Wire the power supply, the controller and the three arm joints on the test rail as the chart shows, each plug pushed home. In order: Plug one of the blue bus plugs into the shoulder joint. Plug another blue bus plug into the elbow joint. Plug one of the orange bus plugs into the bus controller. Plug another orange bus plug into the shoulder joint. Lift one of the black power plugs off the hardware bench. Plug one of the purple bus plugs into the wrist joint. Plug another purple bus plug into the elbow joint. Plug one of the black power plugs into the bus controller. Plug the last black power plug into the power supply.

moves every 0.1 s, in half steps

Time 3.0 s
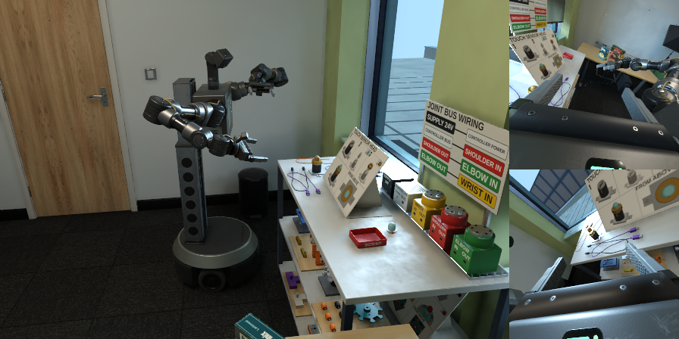C523 R502648659579531553538543418110e392599657 L506607768513518402402488485110e535603885

hold
R507506510504500498500
R516514528510500493500
R532524549517498488500
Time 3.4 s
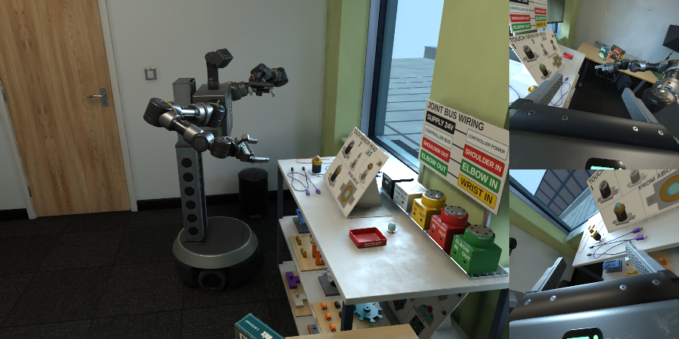C523 R504650663580526555540546420110e393601656 L506607768513518402402488485110e535603885

R544528568522496484500
R553524584523494484500
R559516592523492484500
R560506596521490487500
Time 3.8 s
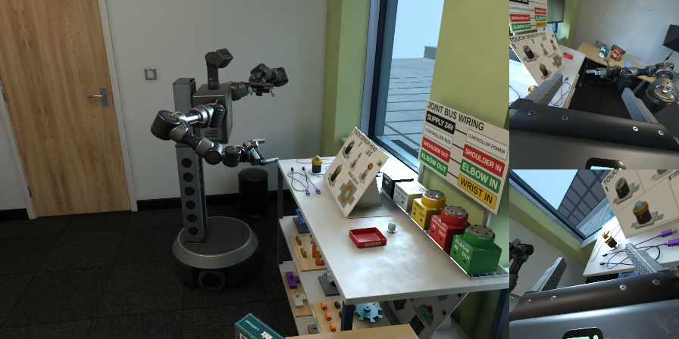C523 R515654680579507561549553431110e401613648 L506607768513518402402488485110e535603885

R562498595516488491500
R566492589507488497500
R571488585500486500500
R576488576490488507500
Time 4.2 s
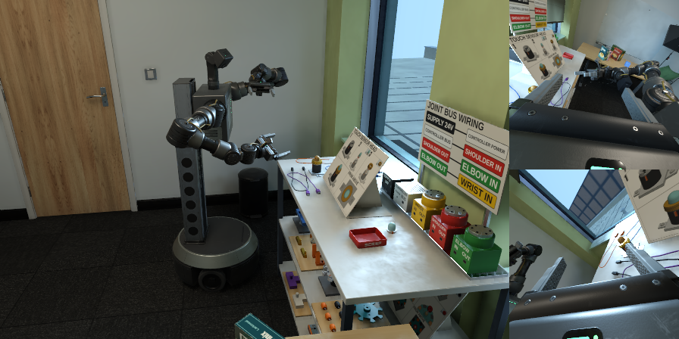C523 R529652698573503569556555438110e418620642 L506607768513518402402488485110e535603885

R583492567480488515500
R585492557474490520500
R586492553471492523500
R583488552468496522500
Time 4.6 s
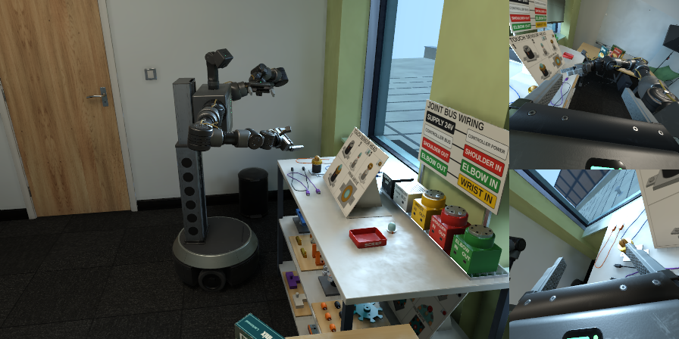C523 R546651711566525571553551432110e438624639 L506607768513518403402488485110e535603885

R581482557466500521500
R575474564467504519500e644496517 Le499500498
R571466570465506515500e651474529
R561460572465506509500e649460543
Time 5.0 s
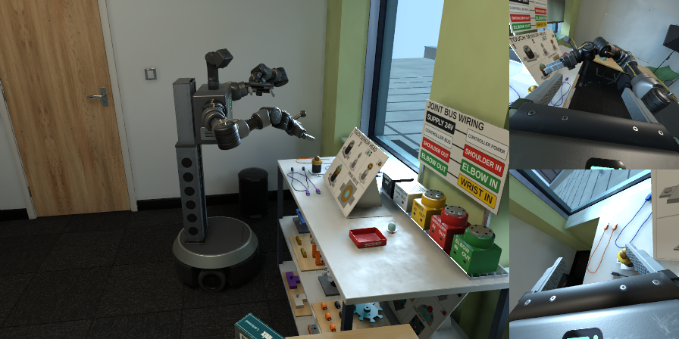C523 R561645724563548561547539421110e466624642 L506607768513518403402488485110e535603885

R553452578467506503500e644450556
R544446579467508499500e633434567
R538440579466510493500e620420577
R529438579469508487500e601414583
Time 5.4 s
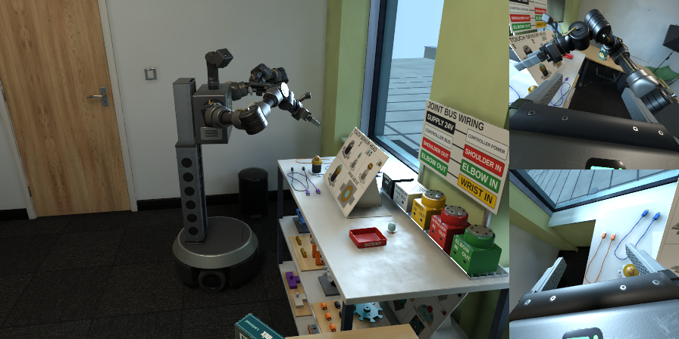C523 R570634740567559545543518412110e493611655 L506607768513518402402488485110e535604885

R520436576471508484500
R511444563477506486500
R506458545484504487500
R504476524490502491500e515458535
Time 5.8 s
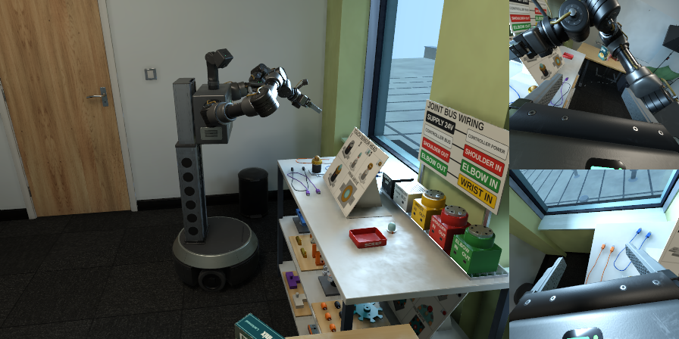C523 R572624752575557534540501409110e506596670 L506607768513518402402488485110e535604885

hold
R501498502
R500500500
hold
hold
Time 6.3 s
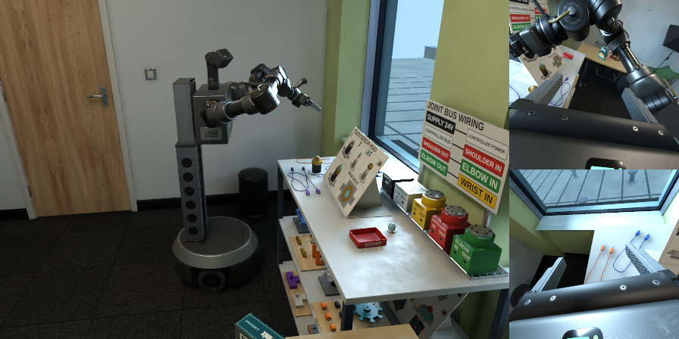C523 R573623752575557533540500408110e506593672 L506607768513518402402488485110e535604885

B500500497
B500500493
B500500488
B500500483
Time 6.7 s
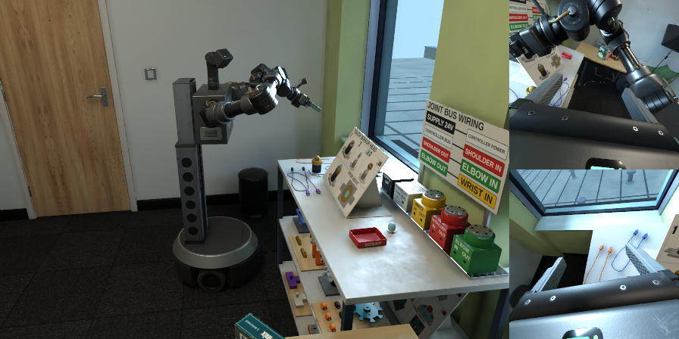C523 R572623749576557532539500408110e504593670 L505607766511518402402488487110e536604883

B500500478
B500500474
R499500498 B500500470
B500500465
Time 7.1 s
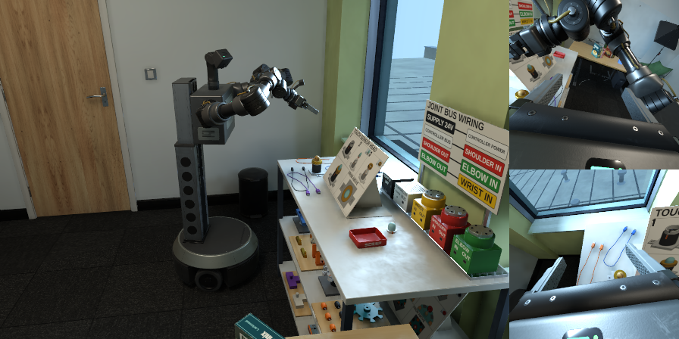C523 R568623740578557527533500405110e494594664 L503607761505518402401488493110e542604874

B500500461
R497498499 B500500457
B500500453
B500500448
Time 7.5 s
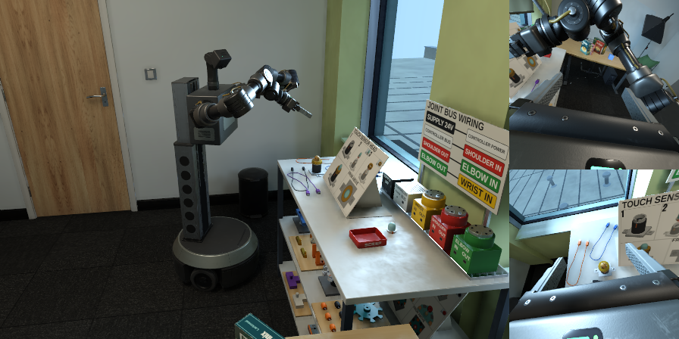C523 R558623720581557515519500402110e475593657 L497607751491518402401488507110e551604858

R499500498500502500500 L497500499 B500500446
B500500442
B500500438
B500500436
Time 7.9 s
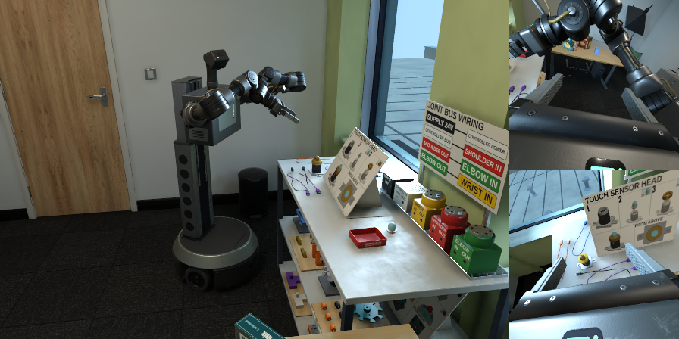C523 R542623698582557500500500400110e450593650 L487607739473518405404488525110e560604835

B500500433
R498500501 B500500430
B500500426
B500500423
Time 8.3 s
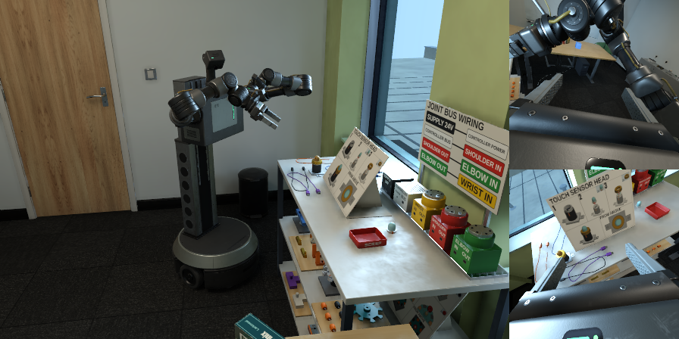C523 R518623675580557483479500402110e418593649 L473607727454518413411488545110e564604805

B500500421
B500500420
B500500419
B500500417
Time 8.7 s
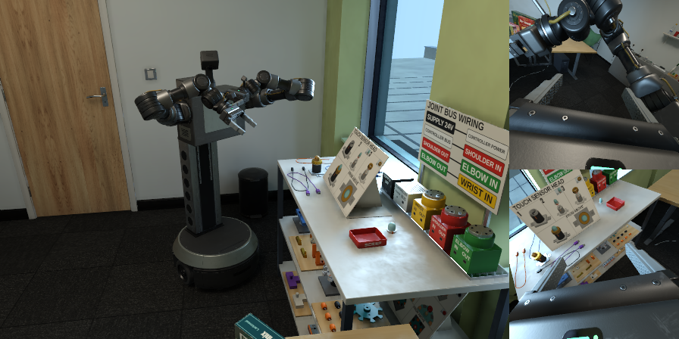C523 R485623657574557464456500410110e381593655 L454607718434518427425488565110e562604771

R498498501 B500500416
B500500415
L498498501 B500500413
B500500414
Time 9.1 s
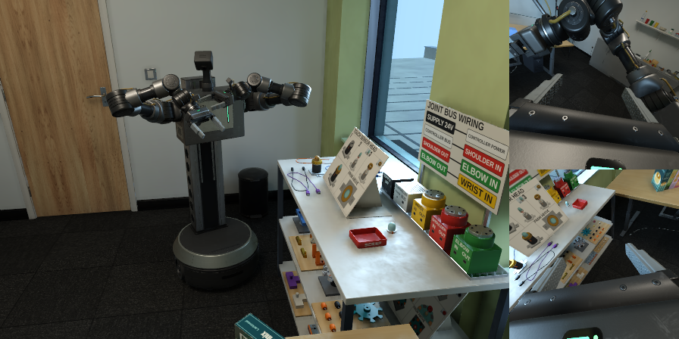C523 R447623646562557446434500425110e346593671 L432607713418518446444488582110e550603738

B500500413
B500500414
B500500414
B500500414
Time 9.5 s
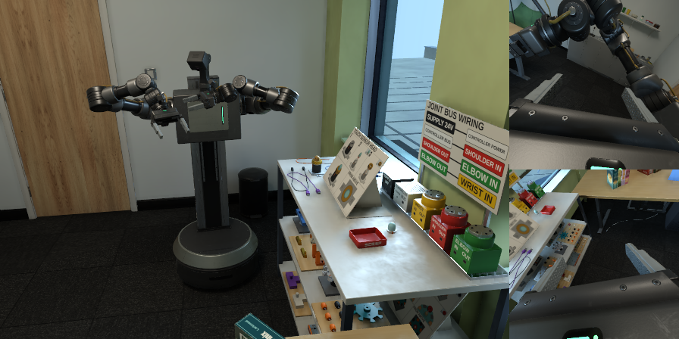C523 R406623646546557432417500444110e315593697 L410607714406518470467488594110e529603707

B500500416
B500500417
B500500418
B500500419
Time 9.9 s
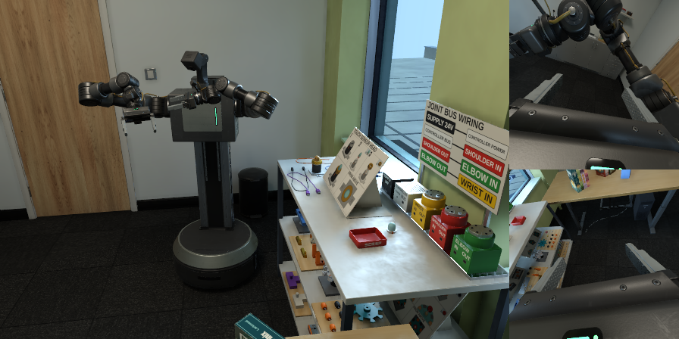C523 R368623656527557422406500467110e293593728 L389607721402518494492488599110e503603684

R500500500 B500500421
B500500424
B500500426
B500500429
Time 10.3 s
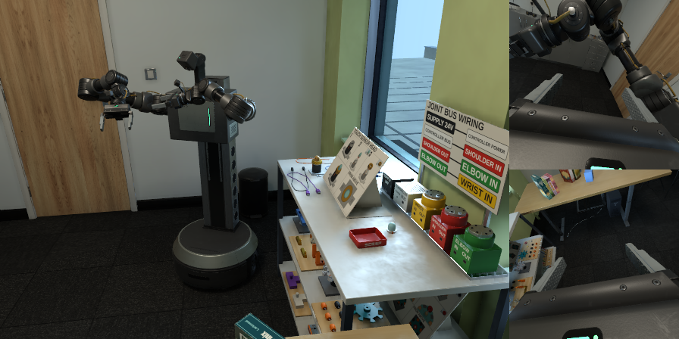C523 R339623671510557419401500487110e280593761 L373607731403518515513488598110e474603669

L502500499 B500500431
B500500435
B500500438
B500500441
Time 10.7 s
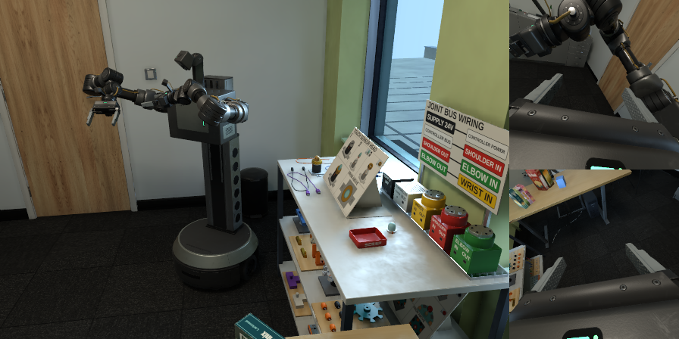C523 R313623694491557418401500510110e275593791 L359607744409518537535488593110e447603662

B500500444
R502500499 B500500448
B500500452
B500500456
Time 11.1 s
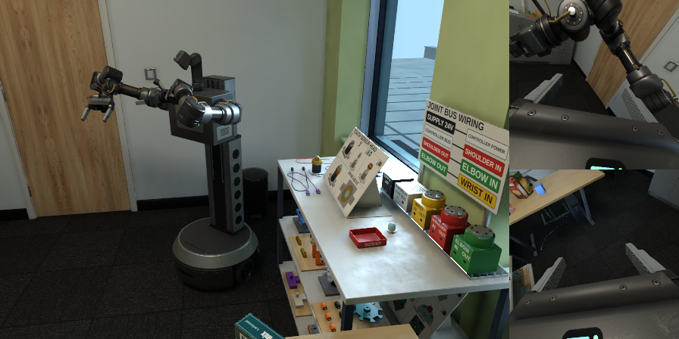C523 R297623714478557421404500526110e276593815 L351607756416518551549488586110e425603660

L502500499 B500500461
B500500465
R502498499 B500500469
B500500473
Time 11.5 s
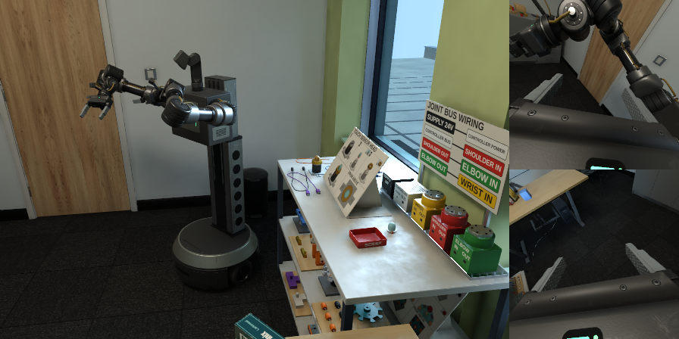C523 R289623728470557424407500537110e279593832 L347607764422518560559488580110e409604661

B500500478
B500500483
R501500497500498500500 L501500497 B500500488
B500500492
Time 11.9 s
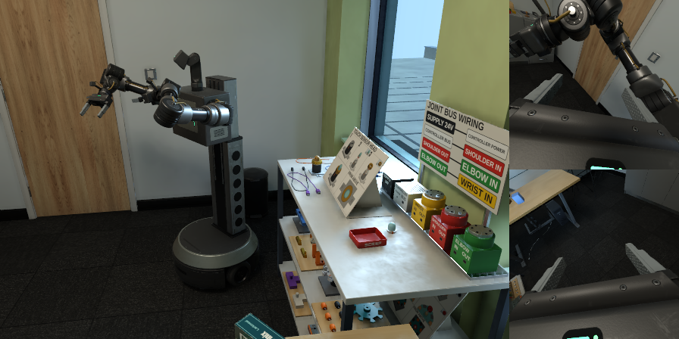C523 R285623736466557425409500542110e281593840 L345607768425518564563488577110e402604662

hold
B494500499
B483500501
B469500501
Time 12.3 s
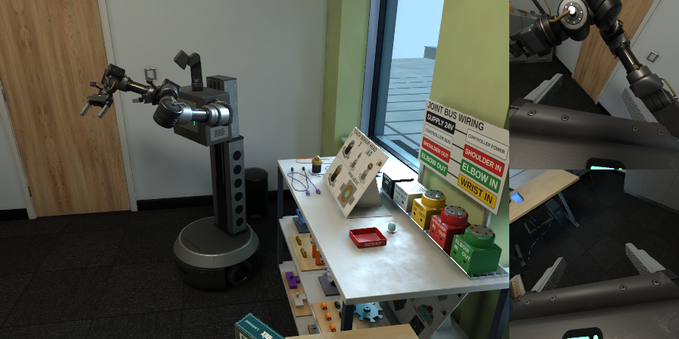C523 R286624738466558426409500542110e284594843 L347607770426518565563487576110e404604664

B458500500
B449500499
B442500500
B438500500
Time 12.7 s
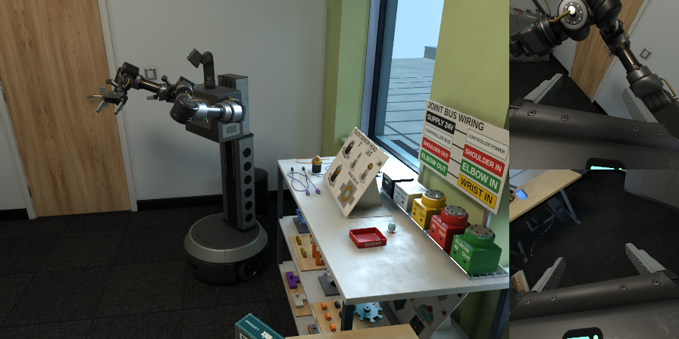C523 R301623750466557425409500542110e300594857 L361607782426518565564488576110e420604678

B439500500
B442500499
R499502498 B447500500
B456500500
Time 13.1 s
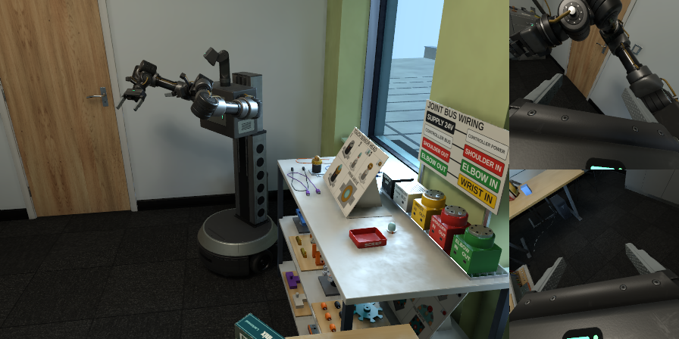C523 R324623769465557425409500542110e320594873 L384607801426518565564488576110e439604694

B466500500
B479500499
B491500498
B494500491
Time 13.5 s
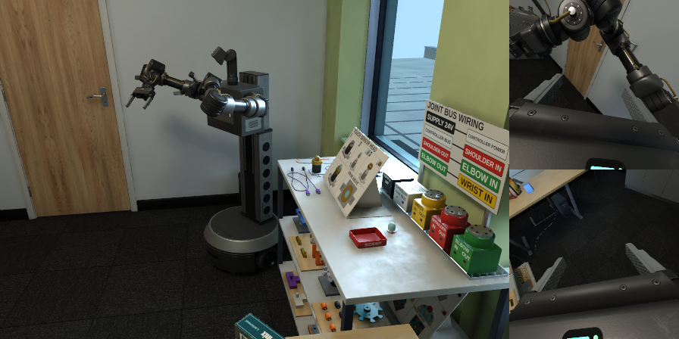C523 R332623777465557425409500542110e328594880 L392607808426518565564488576110e447604701

B487500477
L502498506 B478501461
R508492514 B470501448
R505492513 B464502439
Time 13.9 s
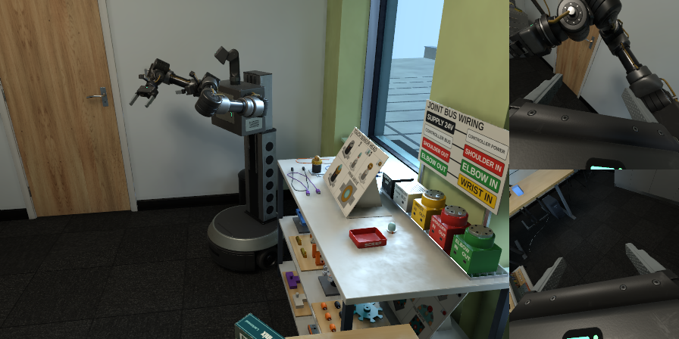C523 R332623796458557430414500551110e340594900 L395607822433518572572488569110e439604710

R502498504500502500500 B460502432
B459503429
R502500499 B460503431
B462502436
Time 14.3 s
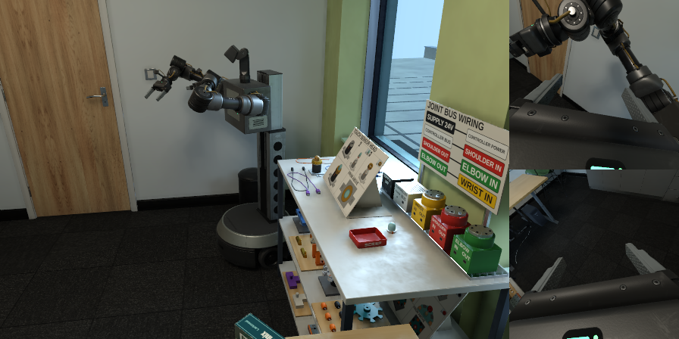C523 R341623838443557441428500569110e371593937 L409607849450518585585488552110e427603730

B466502445
R500500496 B474501456
R497502493 B481501469
R494502492 B490500485
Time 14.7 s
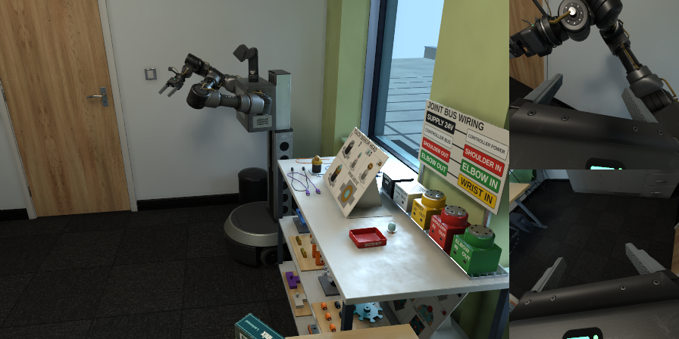C523 R353623863435557449438500579110e396593957 L421607865462518591591488540110e423603744

R494502492 L495502493
hold
hold
R501500502500498500500
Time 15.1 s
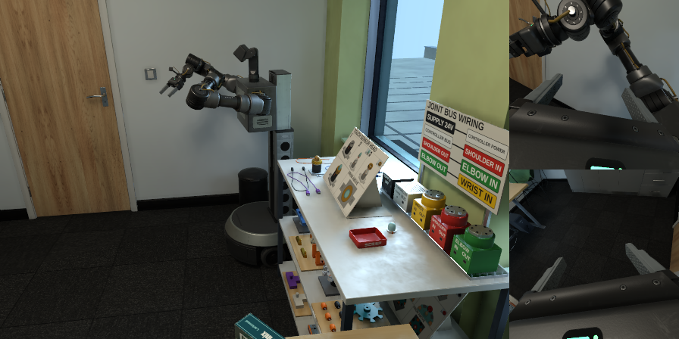C523 R353623863435557450439500579110e397593957 L421607864463518591591488539110e423604744

hold
hold
hold
hold
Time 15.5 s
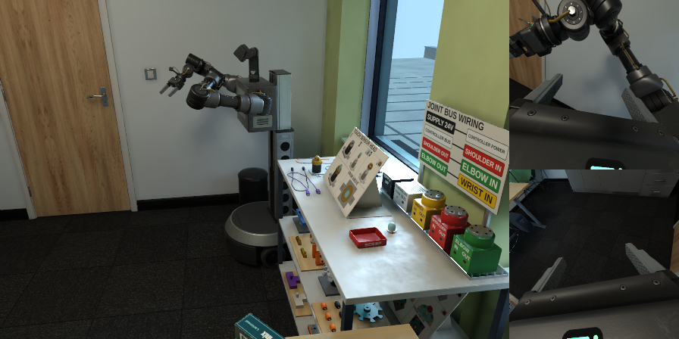C523 R353623864436557449438500578110e397594958 L422607865463518591591488539110e423604744

hold
hold
B499500502
B493500512
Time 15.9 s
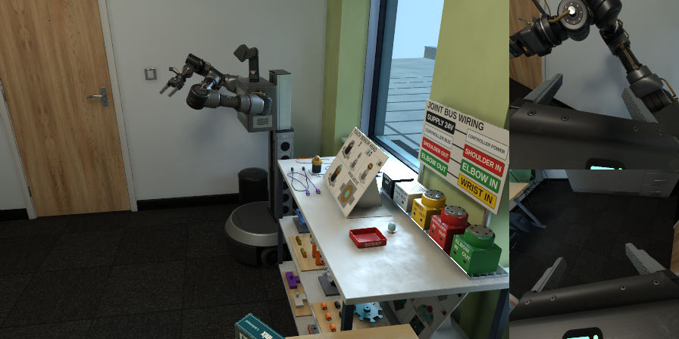C523 R353623863436557449438500578110e397594958 L422607865463518591591488539110e423604744

B482500529
R505496496 B471499546
R511494495 L511496495 B464498558
R511494495 B462498560
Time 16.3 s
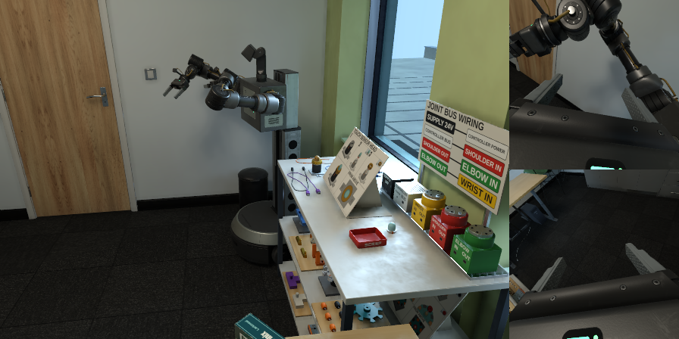C523 R367623844444557440427500568110e396594946 L434607855450518585584488552110e449604738

B465498554
B472499543
B483499526
R494502502 L494502502 B494500510
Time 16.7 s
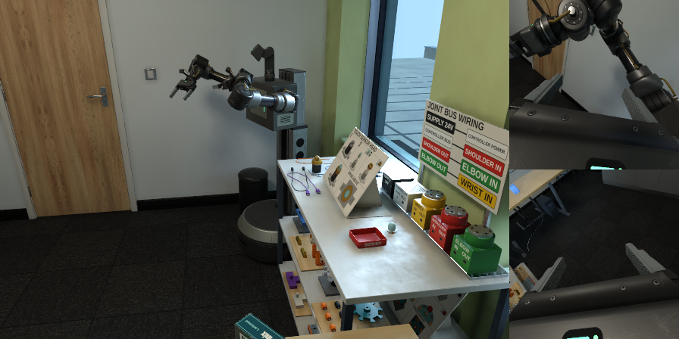C523 R379623831451557434420500560110e396593934 L445607850441518578578488562110e476604734

R493504503 B500500505
L494502501 B501500510
B500500518
R506496498 B500500525
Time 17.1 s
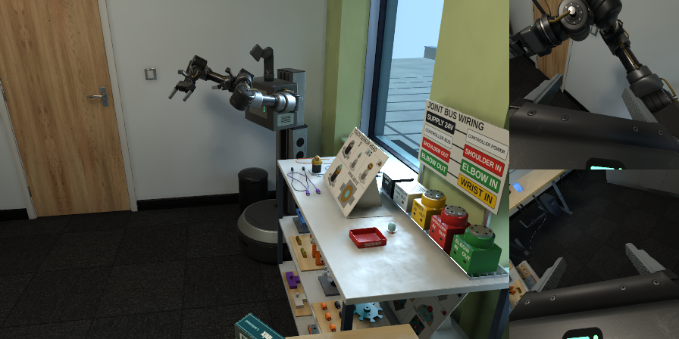C523 R379623828453557433418500557110e394594930 L444607848439518577576488564110e480604733

R505496496 L506498498 B500500532
B500500538
B500500544
B500500550
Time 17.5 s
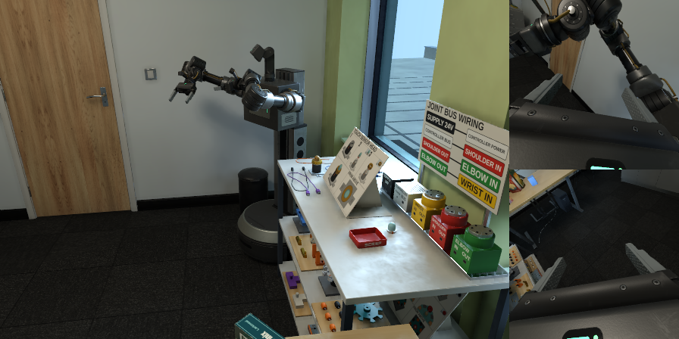C523 R385623808462557427411500546110e388594915 L447607837429518568567488573110e495604728

R504500498 B500500554
B500500560
L501500497 B500500564
B500500568
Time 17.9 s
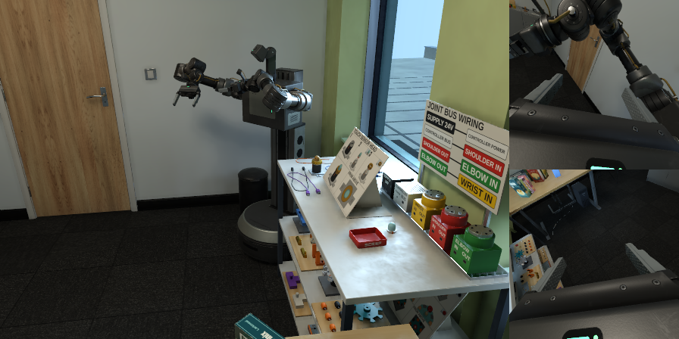C523 R398623782476557422404500529110e381594888 L453607822418518554552488584110e520604724

B500500571
R502498499 B500500576
B500500578
B500500580
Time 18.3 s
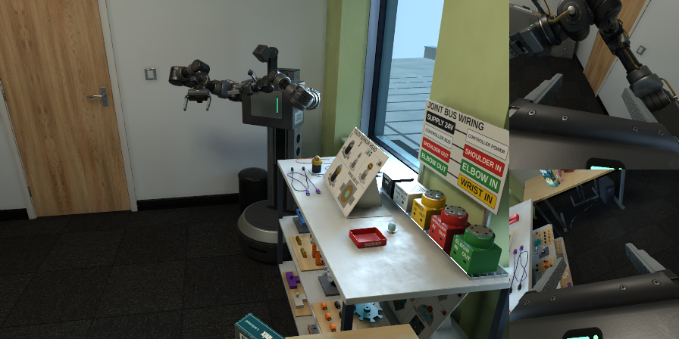C523 R417623757493557418400500509110e379594854 L463607808409518536534488593110e552604726

B500500582
B500500583
B500500584
B500500584
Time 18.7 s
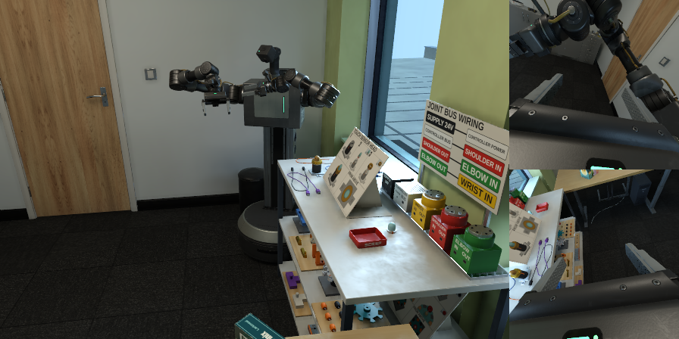C523 R452623730516557420402500480110e386593816 L482607791402518509506488599110e586604736

B500500583
B500500582
B500500580
B500500580
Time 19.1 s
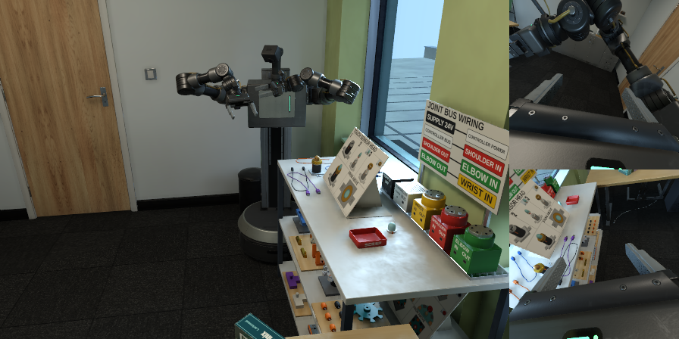C523 R488623715536557426410500457110e403593782 L501607782403518484482488598110e616604755

B500500576
B500500573
B500500569
B500500565
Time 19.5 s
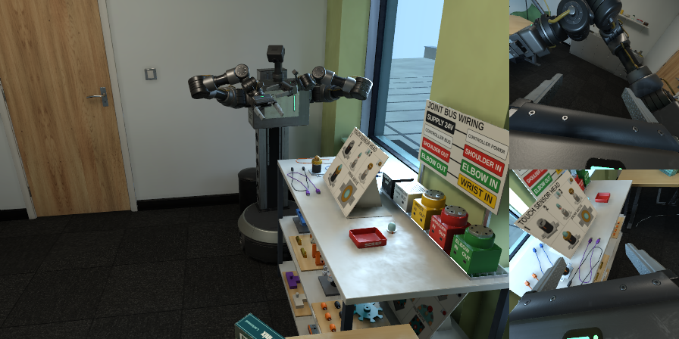C523 R521623709551557436422500438110e424593756 L520607778409518463461488591110e638604777

B500500561
B500500557
B500500551
R498500501 B500500545
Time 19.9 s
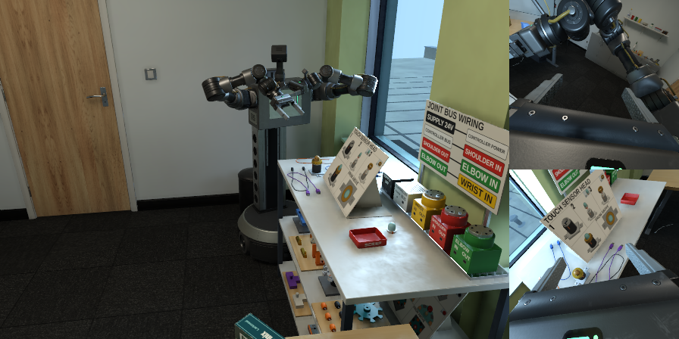C523 R547623710561557445433500426110e444593739 L534607777416518449446488583110e651604797

B500499539
B500499533
L498500501 B500499526
R497498499 B500499520
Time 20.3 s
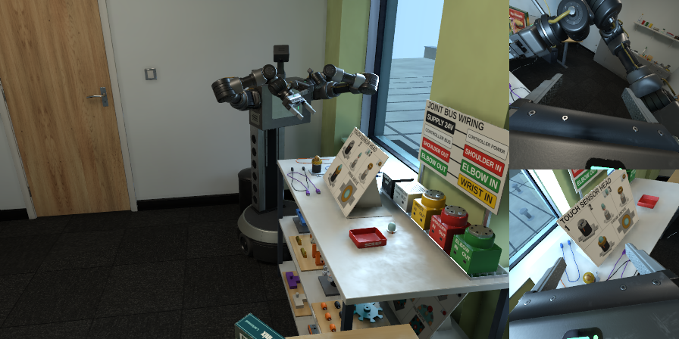C523 R561623713566557451440500420110e458594731 L542607778421518441438488578110e657604810

B500499513
R496500500 B500499507
hold
hold
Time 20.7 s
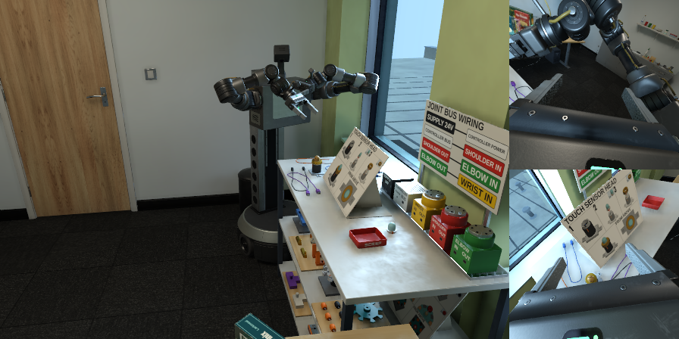C523 R563623713567557452442500419110e461594729 L544607779423518439437488577110e659604813

hold
R503502501 L501502497 B500500500
R514510498500498500500 L511508485501492497500
R532522493500494500460 L522516469504484494500
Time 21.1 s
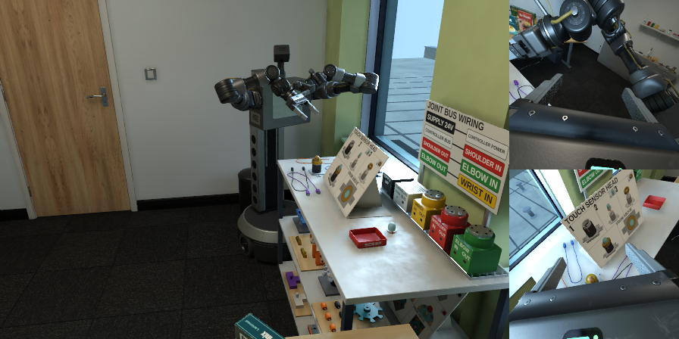C523 R565624713567557453443500418110e461594729 L545608777425519437434488574110e659604813

R552536489500490500460 L533524451507476491500
R565548485499488498460 L543532438509468490500
R570552485499488498460 L549536436509464490500
R566548487499488498460 L549538442509464490500
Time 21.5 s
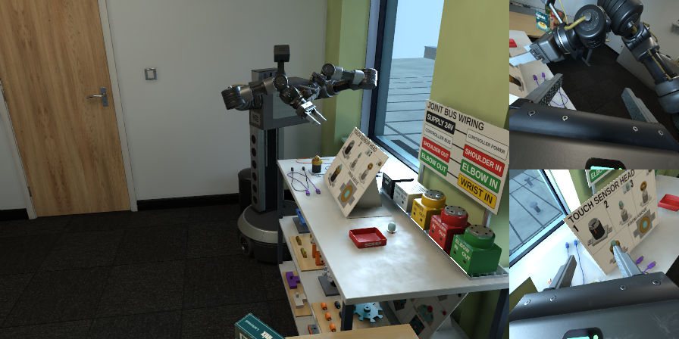C523 R578634710571557459449500414061e469602725 L554615765442528424419489558110e657598814

R551536491499490498471 L548538449511464489500
R534524494499492498500 L551538450511462491497
R518512497 L550536455511462491500
L550538459509462492460e448428500
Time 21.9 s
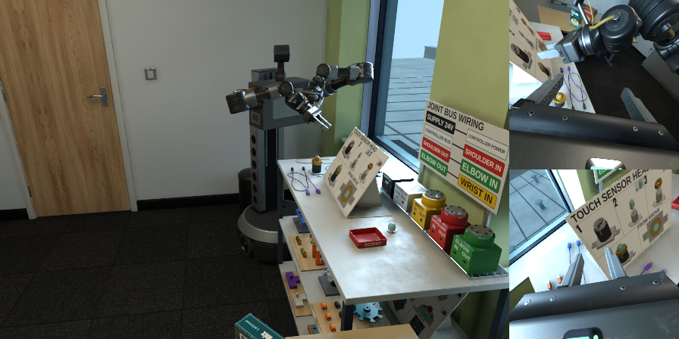C523 R585639709573557462454500411040e474607723 L564623755464537414407491535100e650589813

L552540463510460493461e438412507
L553540466510460493460e435420506
L557540469511462495462e431430506
L557544471511462495500e424434506
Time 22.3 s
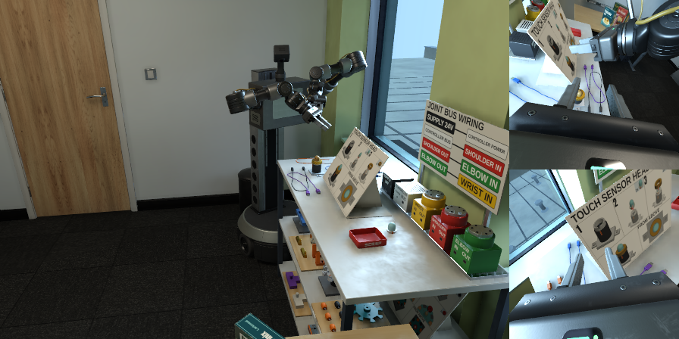C523 R585638709573556462453500411040e474607723 L575631748489544411401493508043e638574813

L559544475512462497500e425446502
L560548477512460497500e421460494
L562548478510460498500e427474488
L565552479510460498500e428484485
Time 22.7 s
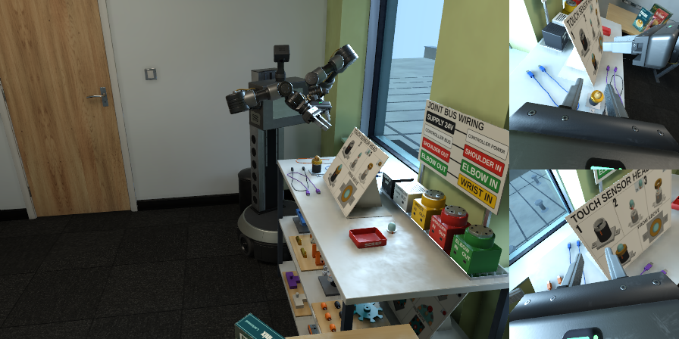C523 R585638709573556462453500411040e474607723 L587641743514550415402494481041e624565812

L568554480510462498500e438496481
L566556483508462499500e453514472
L570560481509462501500e469534463
L573566482509460501500
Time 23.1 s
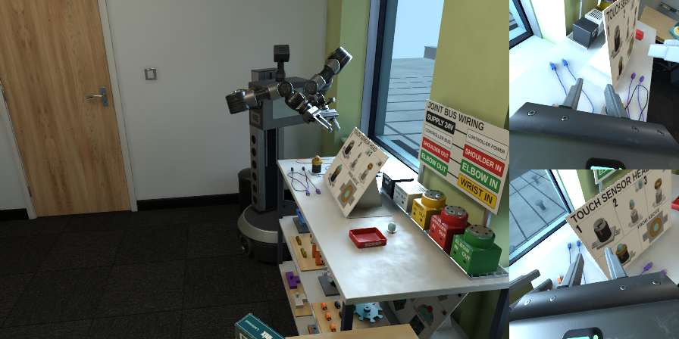C523 R585638709573556462453500411040e474607723 L601652739536555425411496455041e614568807

L576568480507460501500
L576570480504462500500
L580574479504462500500
L582576478505462502500
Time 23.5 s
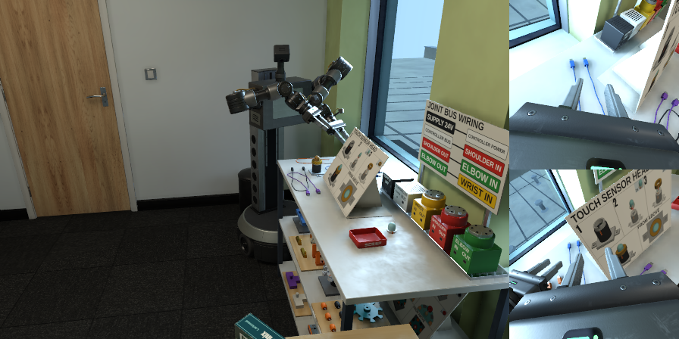C523 R585638709573556462453500411040e474607723 L617667735554558439426498432041e614580799

L584578477505462502500
L583576475504466500500
L579574475504468500500
L570568477503472501500
